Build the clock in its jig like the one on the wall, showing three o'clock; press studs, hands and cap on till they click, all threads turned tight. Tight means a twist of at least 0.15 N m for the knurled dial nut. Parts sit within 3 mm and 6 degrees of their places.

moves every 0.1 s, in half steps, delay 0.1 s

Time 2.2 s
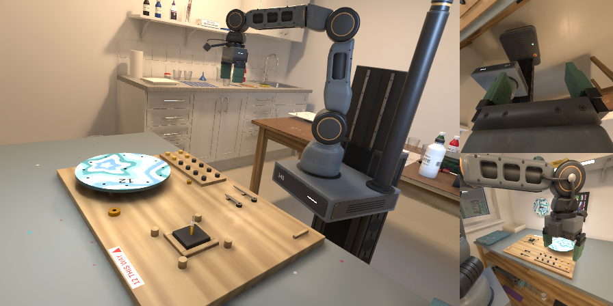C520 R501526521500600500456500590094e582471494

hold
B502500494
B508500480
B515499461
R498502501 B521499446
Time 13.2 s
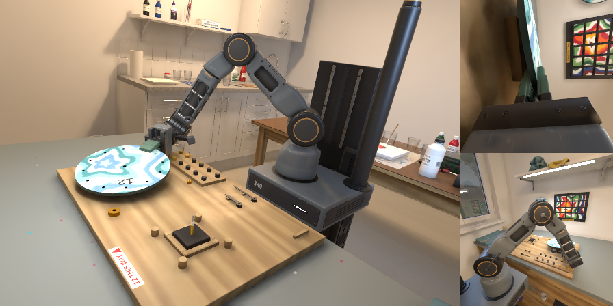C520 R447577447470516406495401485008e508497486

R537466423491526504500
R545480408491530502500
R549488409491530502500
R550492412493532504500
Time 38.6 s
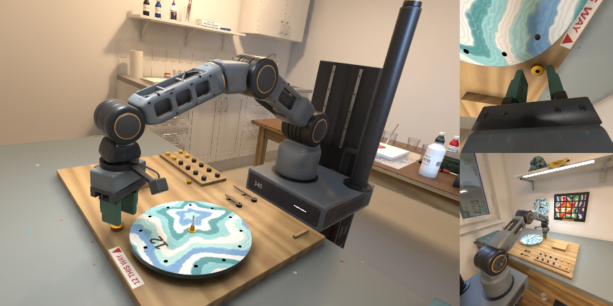C520 R455586374500600500468500405037e515512430

R489526501
R491532502
R498526501
R500514500
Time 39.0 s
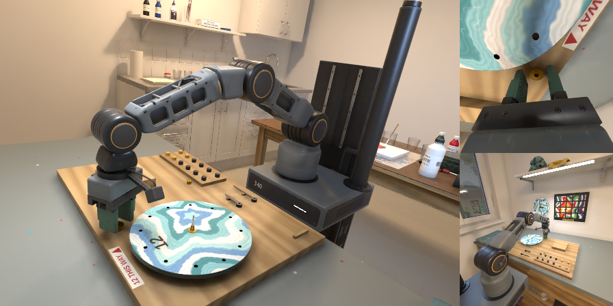C520 R453592375500600500468500405037e513515429

hold
hold
R500500500500500500463
hold
hold
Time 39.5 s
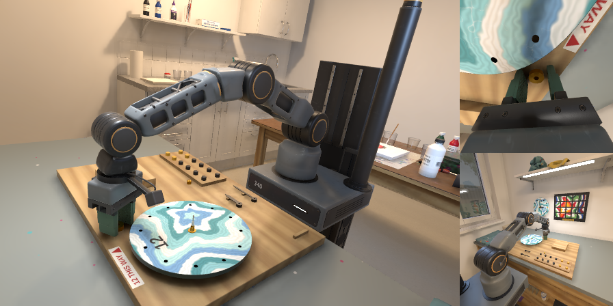C520 R453593375500600500468500405037e513516429

hold
hold
hold
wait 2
R500470500
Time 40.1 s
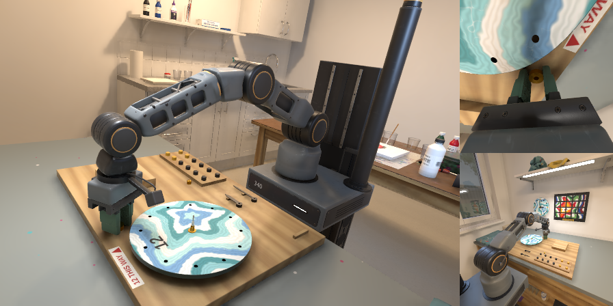C520 R453593375500600500468500405025e513516429

R502436501
R513410499
R527404499
R555418496
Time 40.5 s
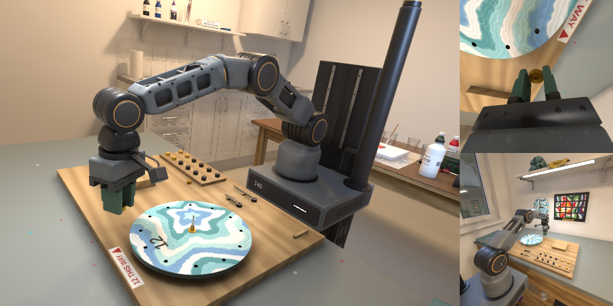C520 R455579374500600500468500405025e515511431

R580440494
R599466493
R605488493
R603502492
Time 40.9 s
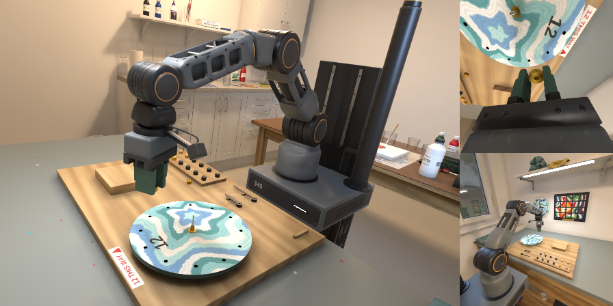C520 R473567373500600500468500405025e526497434

R595510492
R570516494
R542520497
R519520499
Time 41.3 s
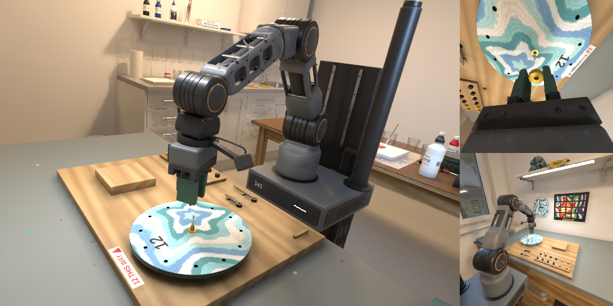C520 R491570371500600500468500405025e536489436

R506516500
hold
hold
hold
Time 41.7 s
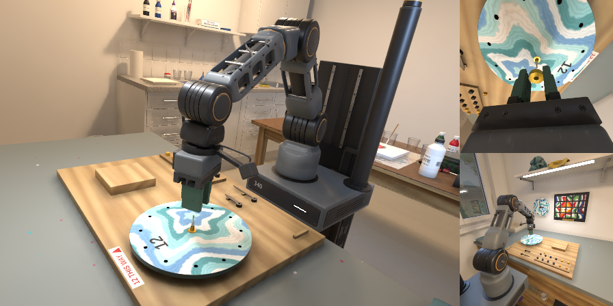C520 R492572371500600500468500405025e537489436

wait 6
R498510499
R496522501
R498528501
R500528500
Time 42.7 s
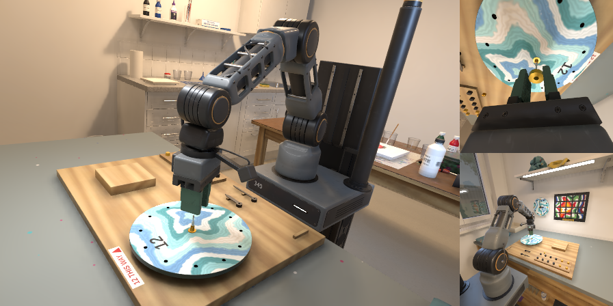C520 R492575371500600500468500405025e536489435

R500528500
R500528500
R500522500
R500516500
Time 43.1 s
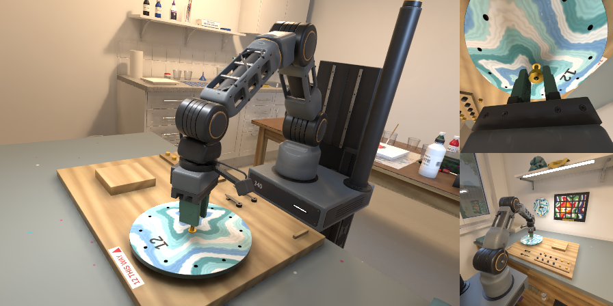C520 R492581371500600500468500405025e535491433

R500512500
R500510500
R500508500
R500508500
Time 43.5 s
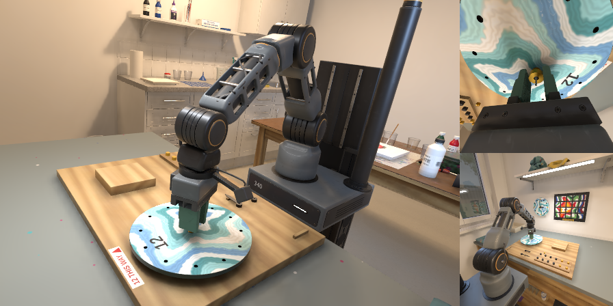C520 R492584371500600500468500405025e535492432

R500506500
R500504500
hold
hold
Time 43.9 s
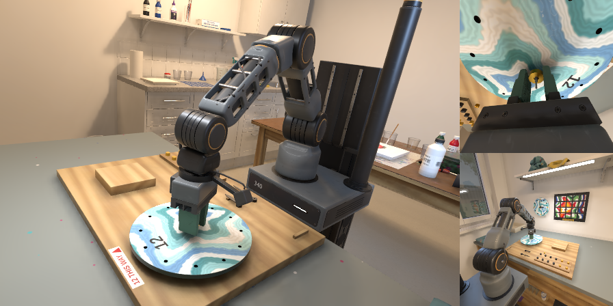C520 R492585371500600500468500405025e534493432

R498502499500544500500
R498502499500588500500
R498502499500606500500
R500502500500608500500
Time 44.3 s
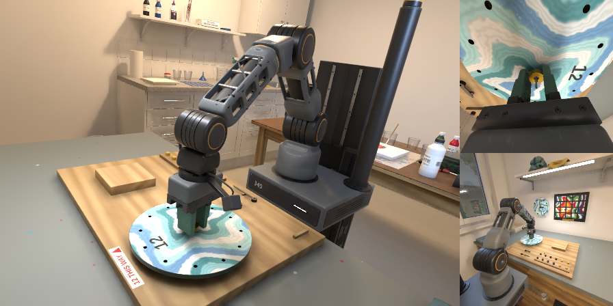C520 R492585371500600500433500426025e534493432

R500502500500610500500
R500502500500610500500
R500502500500608500500
R498502499500608500500
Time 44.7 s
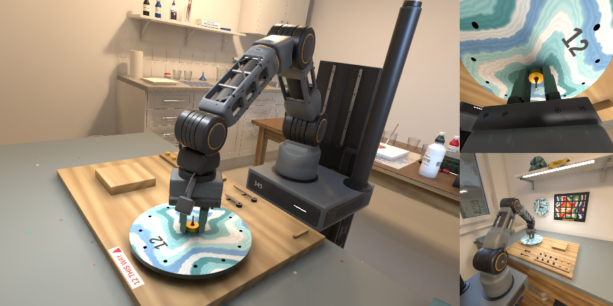C520 R492585371500600500400500497025e534493432

R498502499500610500500
R498502499500610500500
R498502499500610500500
R498502499500608500500
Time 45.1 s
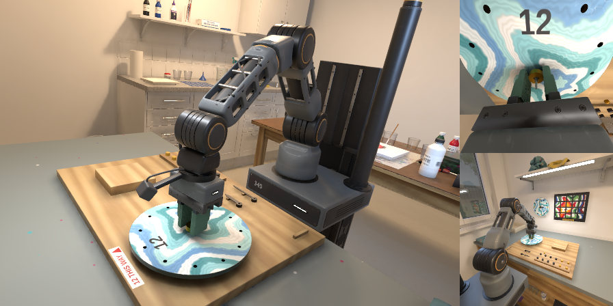C520 R492585371500600500428500570025e534493432

R498502499500610500500
R498502499500610500500
R500502500500610500500
R499502502499608502500
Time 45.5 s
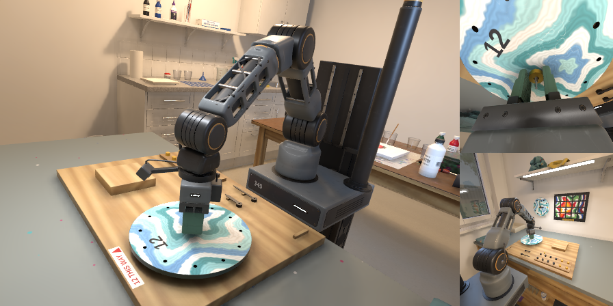C520 R492585371500600500501500600025e534493432

R499502502500608500500
R499502502500608500500
R500502500500608500500
R500502500500608500500
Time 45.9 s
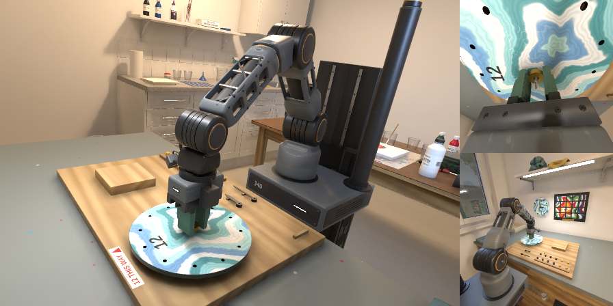C520 R492585371500600500572500569025e534493432

R500504500500608500500
R500504500500608500500
R500504500500608500500
R500504500500602500500
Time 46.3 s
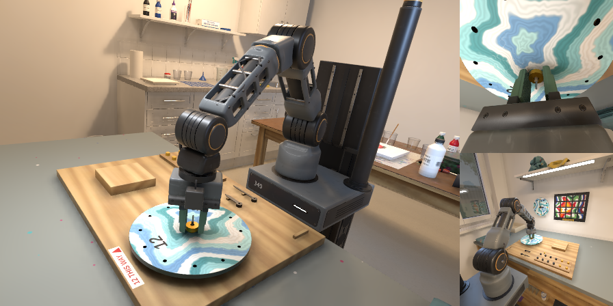C520 R492585371500600500600500496025e534493432

R500502500500564500500
hold
hold
hold
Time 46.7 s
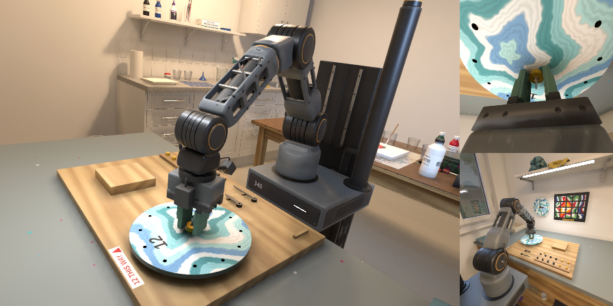C520 R492585371500600500591500458025e534493432

R500504500500500500510
R500504500500500500508
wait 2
R500502500
hold
R500498500500476500500
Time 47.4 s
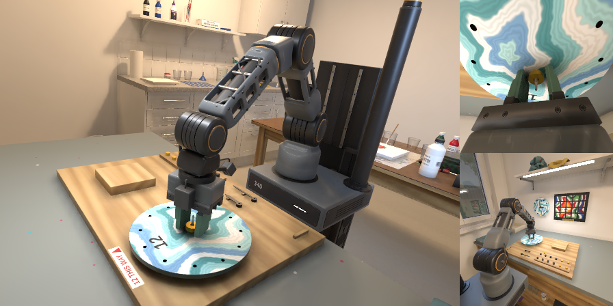C520 R492586371500600500591500458033e534493432

R500500500500434500500
R500500500500404500500
R500500500500396500500
R500500500500396500500
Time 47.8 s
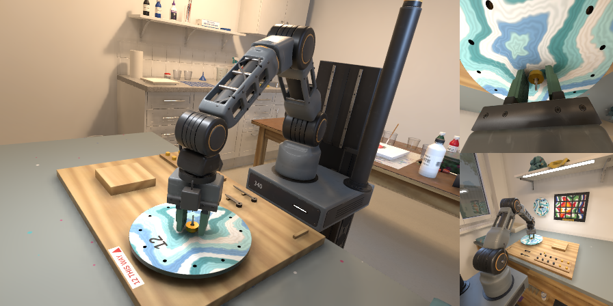C520 R492586371500600500600500499033e534493432

R500500500500396500500
R500500500500394500500
R500500500500394500500
R499500502500394500500
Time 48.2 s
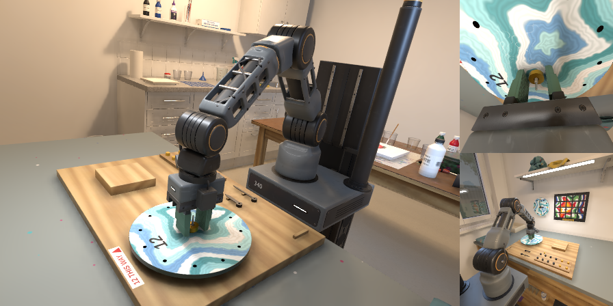C520 R492586371500600500572501569033e534493432

R499500502500394500500
R500500500500394500500
R500500500500396500500
R500500500502394501500
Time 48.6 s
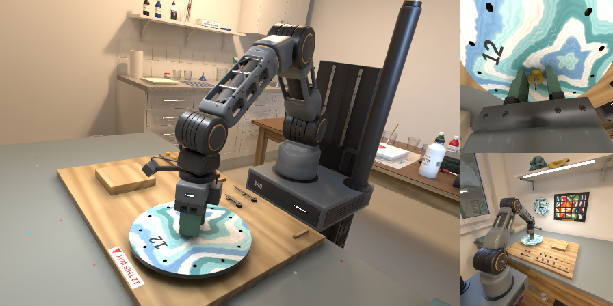C520 R492586371500600499502501600033e534493432

R500500500502394501500
R500500500500394500500
R500500500500396500500
R500498500500396500500
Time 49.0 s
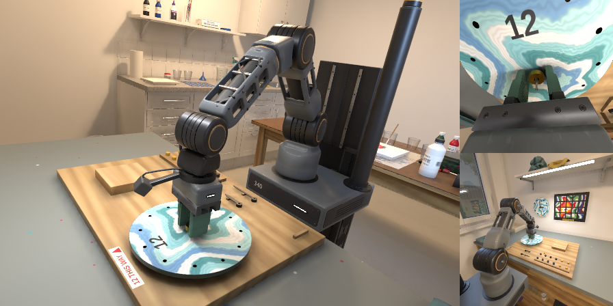C520 R492586371500600500430500572033e534493432

R500500500500394500500
R500500500500396500500
R500500500500396500500
R500500500500394500500
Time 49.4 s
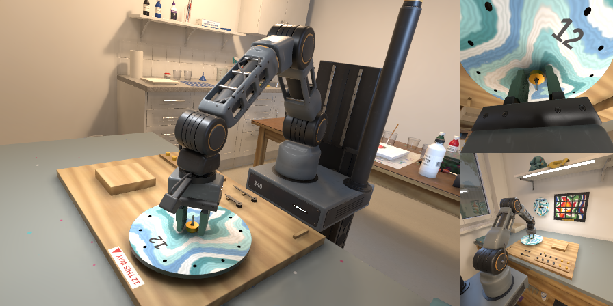C520 R492586371500600500400500502033e534493432

R500500500500396500500
R500500500500396500500
R500500500500394500500
R500500500500394500500
